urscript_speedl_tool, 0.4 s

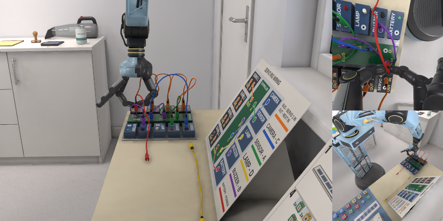R -114 402 1192, -4 98 -18, -100 -5 -8, 4, tips 0 -14 158, 30 125 156, 0 13 161, -30 123 158. Base. Camera 463, -1 33 94, 100 2 0

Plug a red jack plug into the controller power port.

speedl(in_tool([0.028, 0.024, 0.009, -0.03, 0.00, -0.01]), a=5)
rq_move(255)
set_thumb([0.000, 0.000, 0.000])
set_index([0.000, 0.000, 0.000])
set_middle([0.000, 0.000, 0.000])
set_ring([0.000, 0.000, 0.000])
set_base([0.000, 0.000, 0.000])
